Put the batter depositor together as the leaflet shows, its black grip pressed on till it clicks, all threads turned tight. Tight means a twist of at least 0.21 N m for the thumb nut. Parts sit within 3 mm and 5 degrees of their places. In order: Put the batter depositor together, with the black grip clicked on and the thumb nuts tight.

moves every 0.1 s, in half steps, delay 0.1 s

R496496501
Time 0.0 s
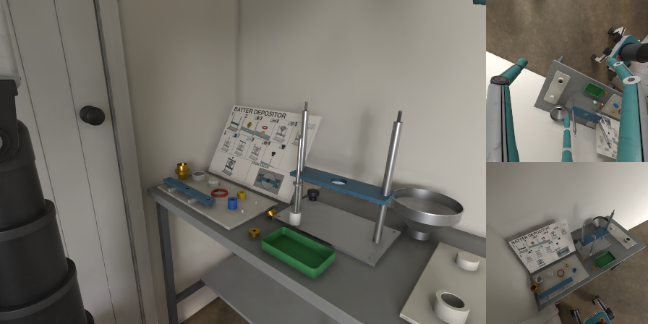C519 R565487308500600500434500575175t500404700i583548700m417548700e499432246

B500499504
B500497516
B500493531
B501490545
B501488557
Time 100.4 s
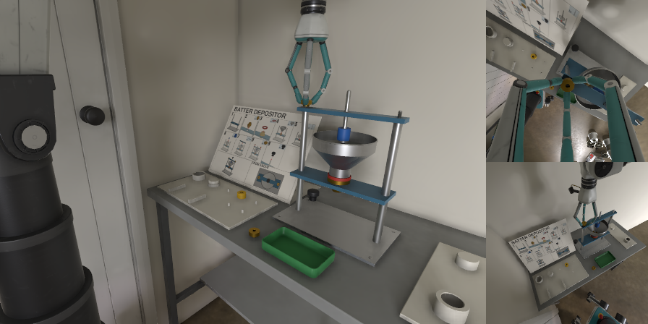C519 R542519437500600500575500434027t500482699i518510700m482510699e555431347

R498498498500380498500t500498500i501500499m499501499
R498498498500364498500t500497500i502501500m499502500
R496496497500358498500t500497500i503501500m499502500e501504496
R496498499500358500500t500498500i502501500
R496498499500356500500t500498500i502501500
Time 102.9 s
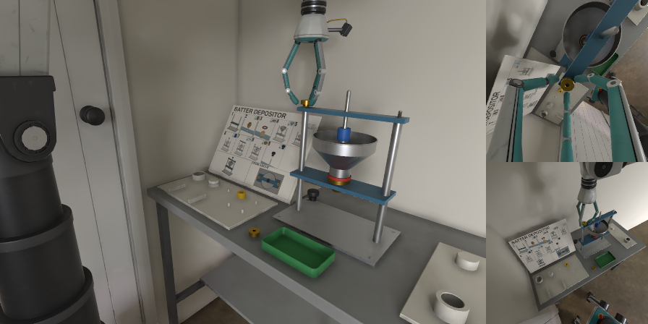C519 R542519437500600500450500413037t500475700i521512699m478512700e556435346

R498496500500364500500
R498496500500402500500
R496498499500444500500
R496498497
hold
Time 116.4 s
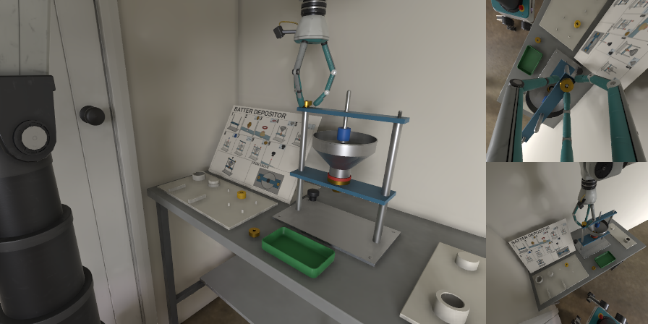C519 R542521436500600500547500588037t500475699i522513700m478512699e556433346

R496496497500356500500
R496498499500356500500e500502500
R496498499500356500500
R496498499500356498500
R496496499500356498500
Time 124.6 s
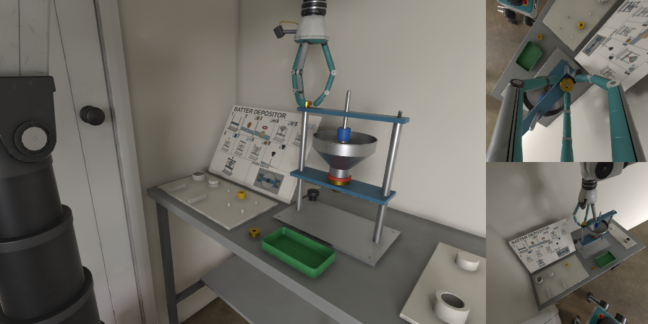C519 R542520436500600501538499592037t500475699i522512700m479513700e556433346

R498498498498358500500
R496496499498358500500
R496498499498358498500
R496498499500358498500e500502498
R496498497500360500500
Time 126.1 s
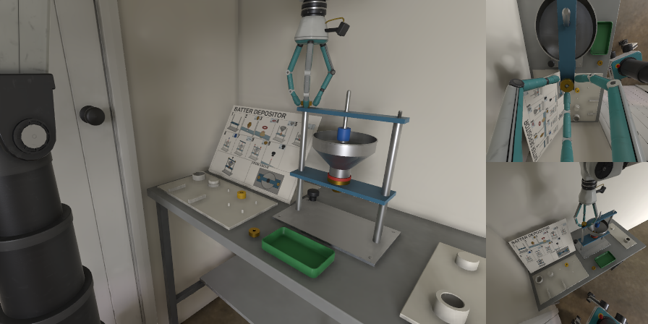C519 R542521436500600500403500475038t500475699i522512700m478513700e556435346

Rt500504500i495498500m504497500
R496496499500502500500
R496496499500504500500t500505500m505497500
R496496499500506500500t500504500i496497500m505498500
R498498500500522498500t500504500m504498500
R498498500500540498500t500507497i490494496m510494496
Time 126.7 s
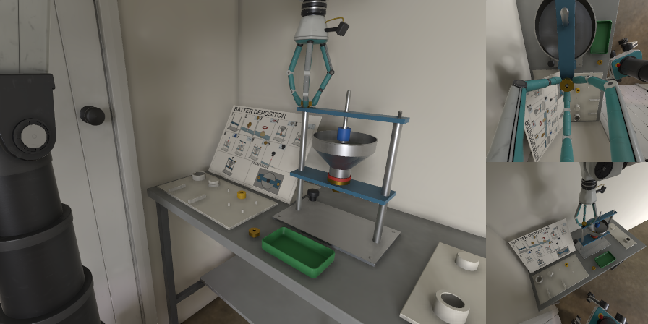C519 R542520436500600500402500479027t500480700i517510700m483510700e556435346

R496498499500554500500t500515495i480489492m519488492e498494500
R496498499500562500500t500517494i476488490m522485490
R498496500500566500500t500518493i473488489m523483489
R496496497500568500500t500520493i470489488m523481489
R496496497500568500500i469490488m521480489
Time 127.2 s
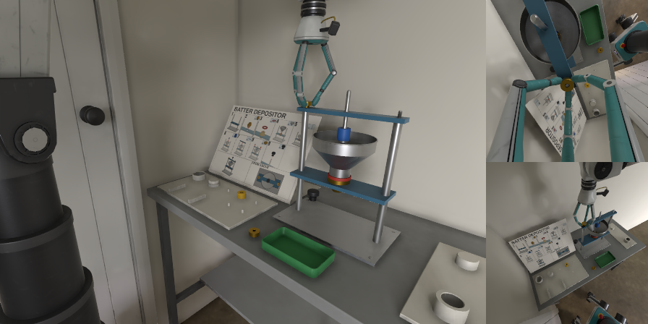C519 R542521437500600500402500520023t500482698i518506699m487512699e556434346

R496496497500568500500t500521493i466490487m522477488
R496496497500568500500i466491486
R496496497500568500500m521476488e501498496
R496496499502556500500i466494487m520473488
R498496502500542500500i467497488m520471487
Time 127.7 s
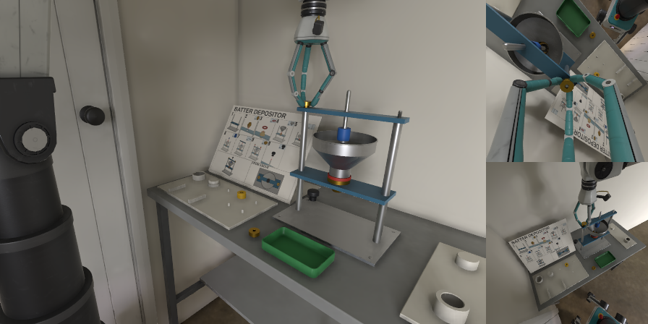C519 R542521436500600500421500561023t500482698i517502698m488515699e556434346

R498496502500530500500i466500488m518469487
R498496502500526500500t500520493i466502488m516467487
R498496502500524500500t501519493i466504488m515466487
R498496500500524500500t501519493i466505489m514465487
R498498500500496500500t501520493i466506489
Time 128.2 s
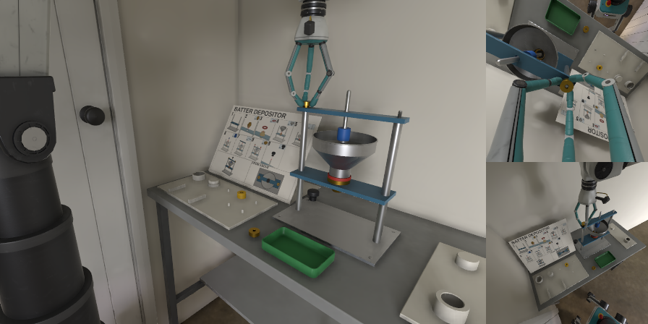C519 R542521436500600500434500575023t500482698i516502698m488515699e556434346

hold
hold
hold
hold
R498498500t501520493i466505488m518464486
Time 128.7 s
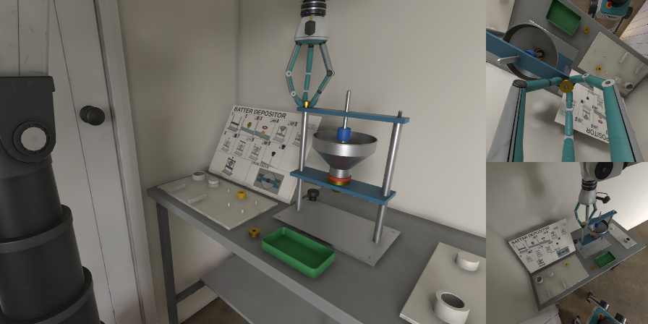C519 R542521436500600500430500571023t500482698i515503698m486514699e556434346

hold
hold
hold
R498498500500500500500
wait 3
Rt501518494i471499490m521471488
Rt500508498i488499497m510489496
R498496502500504500500t500499500i500501500m499500500
Ri500501500m498500500
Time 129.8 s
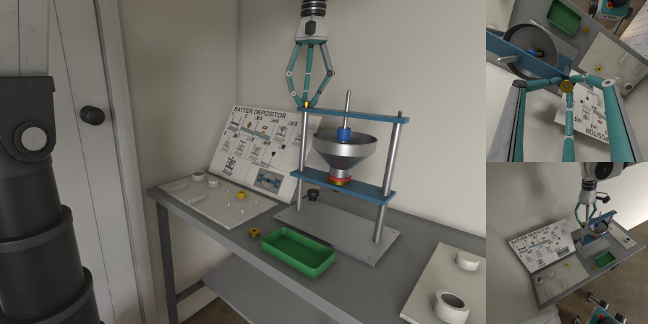C519 R542521436500600500430500571024t500482698i517502698m487516699e556434346

Rt500498500i500502500m497500500
R498498500t500498500i500503500m497500500
Rt500497500i502504500m496501500
Rt500493500i507509500m493500500
Rt500494501i507511500m493499500
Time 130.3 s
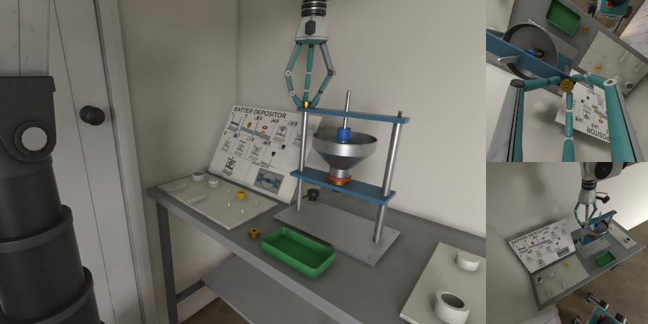C519 R542521436499600500430500572034t500476698i521507699m481517699e556434346

Ri504507501
Rt500498501i501502501m497499501
R496490499
R496480499m499499500
R487464494500496498500
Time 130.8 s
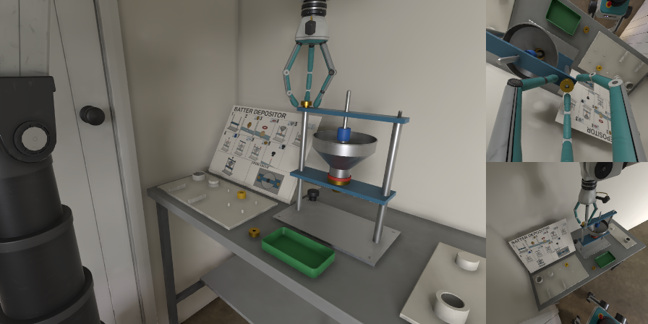C519 R542520436499600500431500572044t500472700i525514700m475515700e556434346

R476450488500492498500
R450466471500482500500
R427500455500468500500
R416546445500458500500
R423582442500452500500e507530471
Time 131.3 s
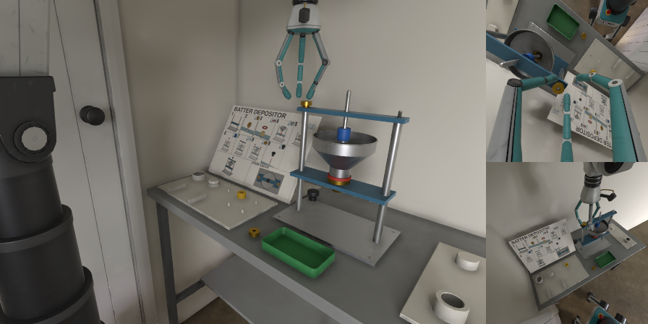C519 R533517430500600500421500561044t500472700i525514700m475514699e556434342

R434606444500450500500e506538477
R444618446500450500500e505536481
R450624449500450500500e505546485
R452624449500450500500e504544490
R453626452500450500500
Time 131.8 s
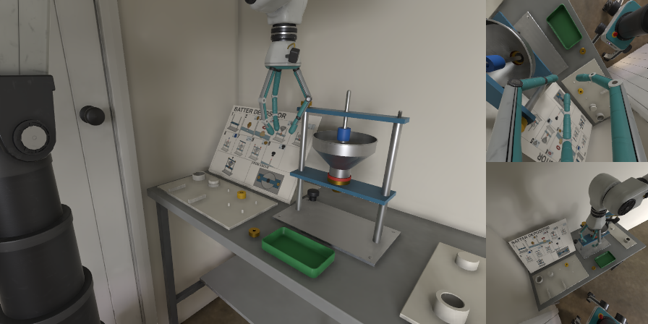C519 R522541420500600500405500530044t500472700i525514700m475514699e557442340

R455626454500450500500
R453628453500450500500
R455628454500450500500e500562502
R455626454502450500500e495570505
R457626454502450500500e494576501
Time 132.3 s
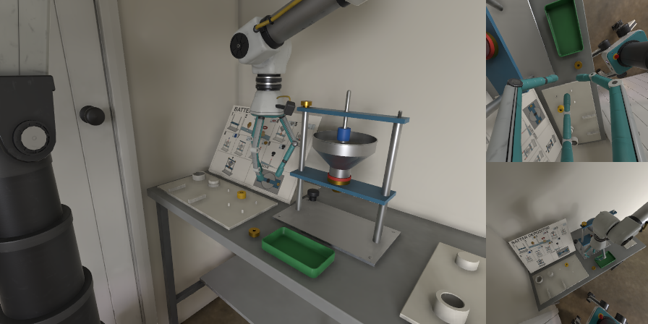C519 R513567411501600500400501495044t500472700i525514700m475514699e557453342

R462616459502460500500e491572503
R469604466502472500500
R477582478
R486560485
R493538493500498500500
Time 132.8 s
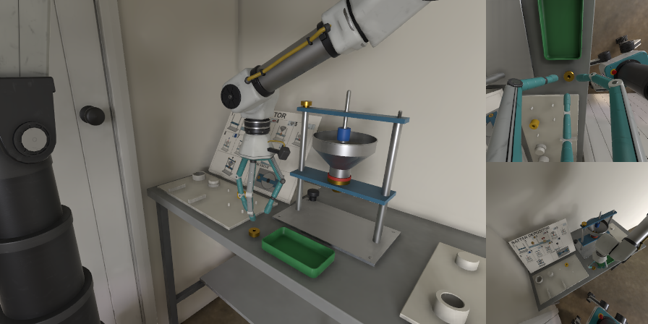C519 R508587405500600500403500476044t500472700i525514700m475514699e555465345

hold
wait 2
R496498499
hold
R496504499
R498524498
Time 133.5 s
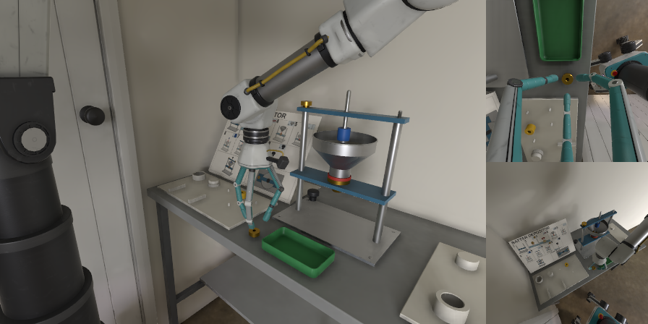C519 R508590404500600500403500476044t500472700i525514700m475514699e555466346

R499542496
R499548496
R498542498
R498526500
hold
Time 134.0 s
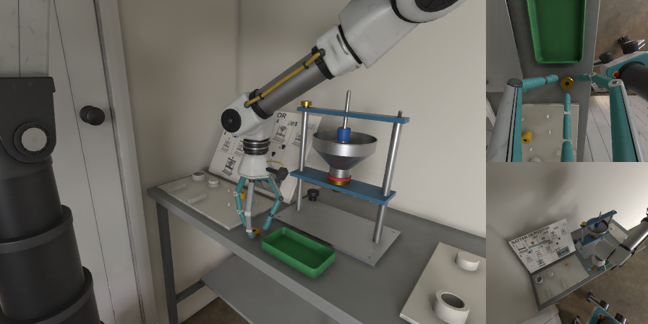C519 R508598404500600500403500476044t500472700i525514700m475514699e554471348

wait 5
R498498498
hold
hold
hold
Rt500504500i496498500m503498500
Rt500510500i491495500m508495500
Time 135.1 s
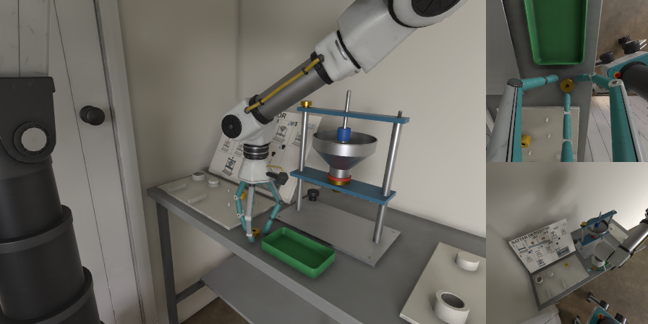C519 R508599404500600500403500476043t500472700i524514700m476514699e554471348

Rt500512500i489494500m510494500
Rt500502499i497498499m503499499
Rt500507498i490495497m509495497
Rt500514495i482490492m518490493
Rt500519494i475486490m524486491
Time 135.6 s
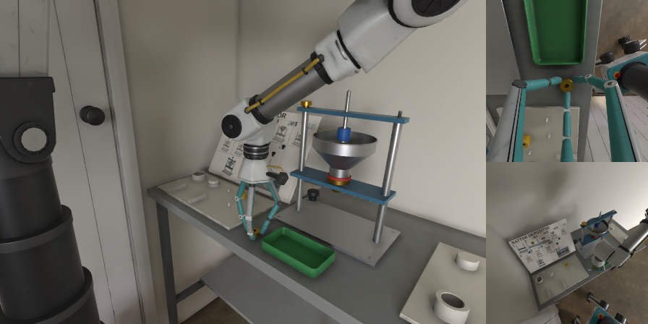C519 R508599404500600500403500476025t500482699i516509699m483510699e554471348

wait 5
R498496500
R498494500
R498486500
R498470498
R501448496500498500500
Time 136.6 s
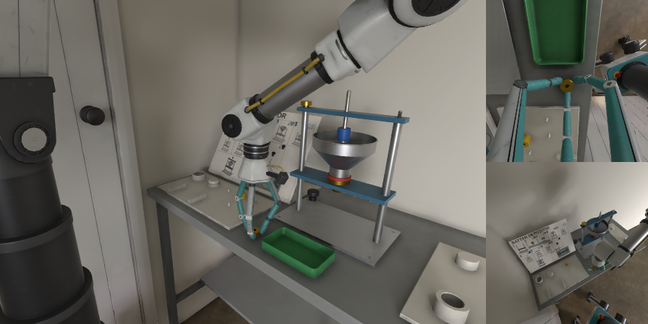C519 R508598404500600500403500476023t500483698i516509699m484510699e554470347

R508420491500492500500
R518396487500484500500
R534370481500474500500e518428420
R546354477500468500500e514420403
R561346476500466500500
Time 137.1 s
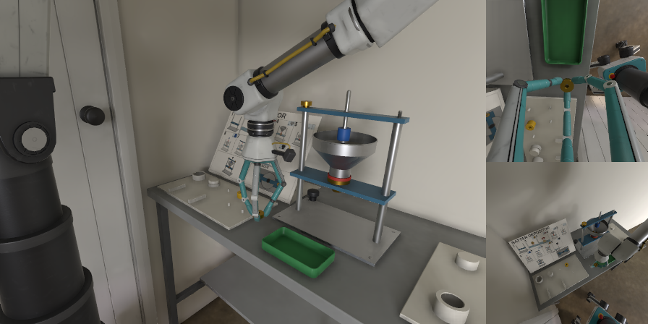C519 R512580402500600500406500467023t500483698i516508699m484510699e557459335

R569344477500464500500
R576346481498464500500
R582348484498464500500
R586350486498464500500
R589352489498464500500
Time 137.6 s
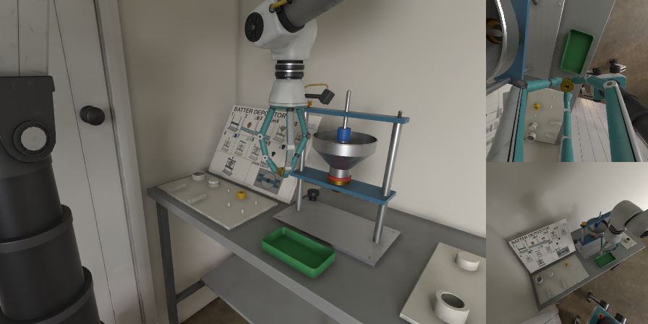C519 R527549398500600501417500445023t500483698i516508699m484510699e556449313

R593354489498464500500i476488490
R599358490498464500500
R607366490498464500500
R617378490498464500500
R634400490500464500500
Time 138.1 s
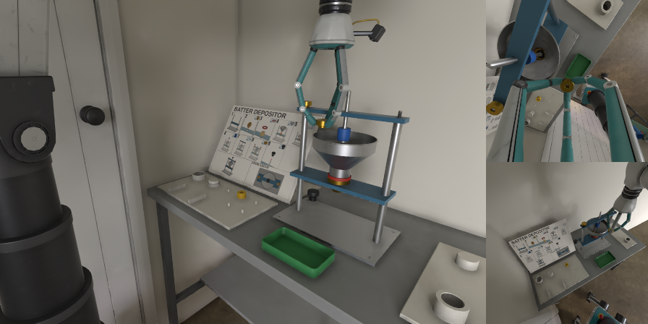C519 R548521396500600501433500426023t500483698i515509699m483510699e554447304

R641426492500466500500
R633458492500472498500
R612482495500480498500
R580504495498488498500m524487490
R551514497
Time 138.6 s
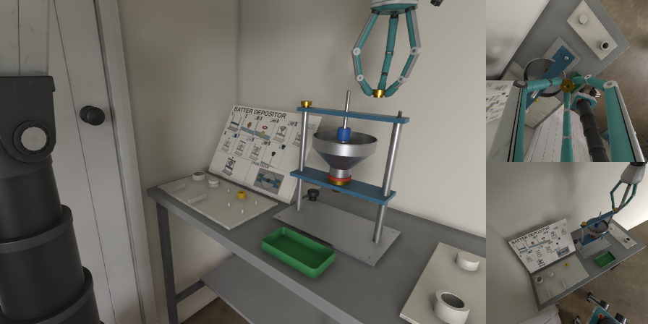C519 R574510395499600501449500414023t500483698i515509699m483510699e554446306

R525520498
R510518500
hold
hold
hold
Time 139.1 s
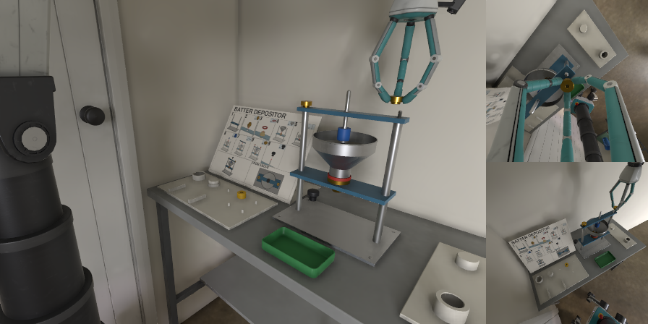C519 R580514395500600500451500413023t500483698i515509699m484510699e554446307

hold
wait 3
R500500498500496500500
R504502499500494500500
R508502499500492500500
R510502502500490498500
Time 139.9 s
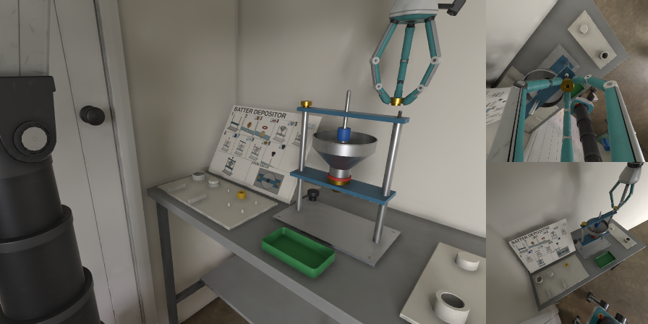C519 R580515395500600500452500412023t500483698i515509699m484510699e554446307

R510502502500490498500
R508504499500490498500
R506504499
R504506499502494500500
R502508500
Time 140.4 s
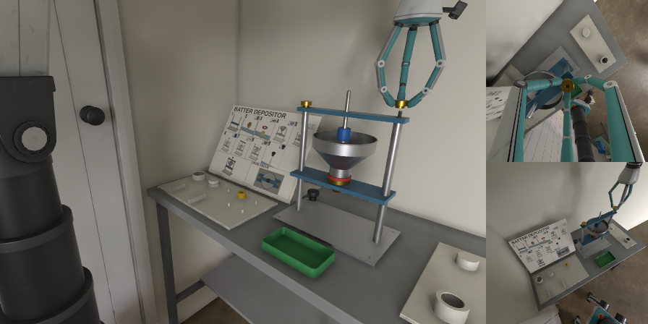C519 R583516396500600500458500409023t500483698i515509699m484510699e555446307

R498510500
R496510497500494500500
R494510497500490500500
R494510497500486500500
R494510499500486500500
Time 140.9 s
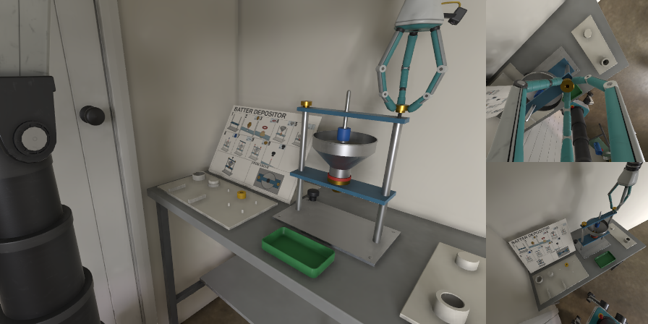C519 R583518396500600500462500408023t500483698i515509699m484510699e555446307

R494506499500490500500
hold
hold
R494498499500498500500
hold
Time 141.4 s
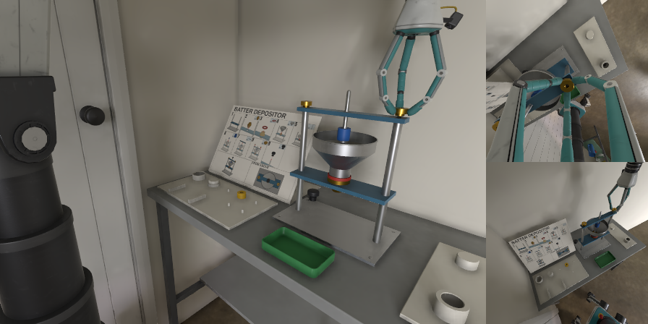C519 R583520396500600500467500406023t500483698i516509699m484510698e555446307

hold
R494498499500544500500
R494498499500590500500
R494498497500626500500
R496498497500638500500
R496498497500642500500
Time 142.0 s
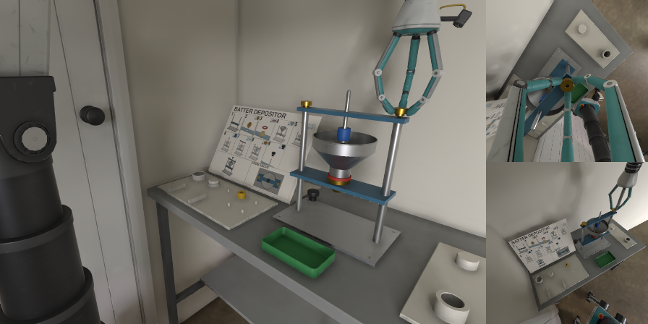C519 R583520396500600500428500430023t500483698i517508699m485511698e554446307

R496498499500644500500
R494498499500644500500i475490491m521485491
R494498499500644500500
R496498499500644500500
R496498499502644500500
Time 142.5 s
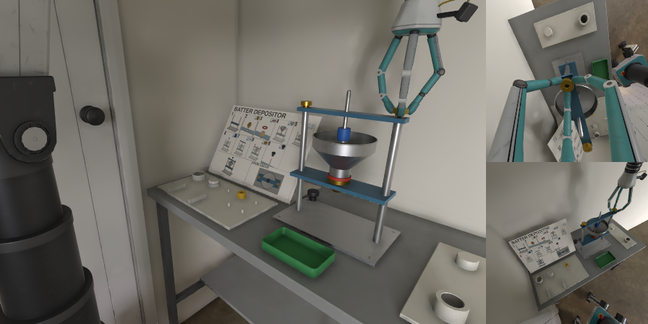C519 R583520395501600500403501523023t500483698i516508699m484510698e555447307

R496498499502646500500
R496498499502646500500
R496498499500644502500
R496498501500644502500
R496498501500644500500
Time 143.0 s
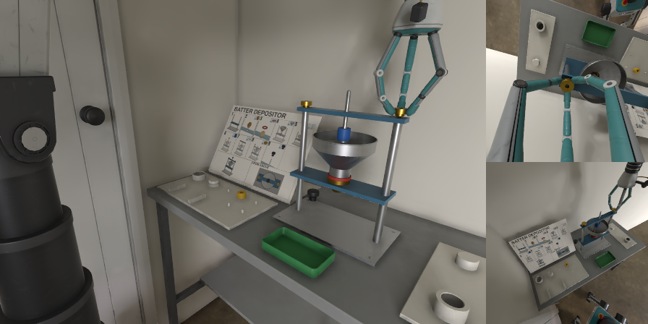C519 R583520395500600500467500594023t500483698i516508699m484510698e555447307

R496498499500644500500
R496498499502644500500
R498498500502646500500
R498498500500646500500
R498498500500644500500
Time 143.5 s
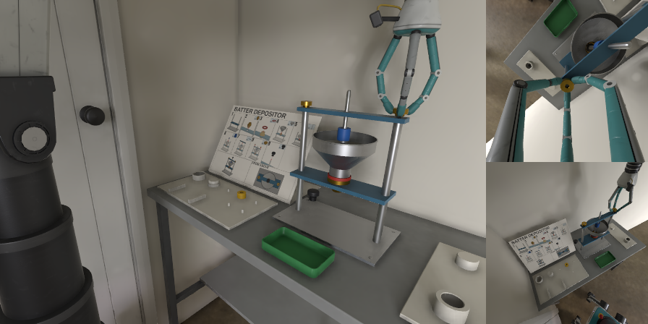C519 R583520395500600500562500578023t500483698i516509699m484510698e555447307

R498498500500644500500
R498498500500644500500e500496498
R498498498500646500500
R498498498500646500500
R496498497500644500500
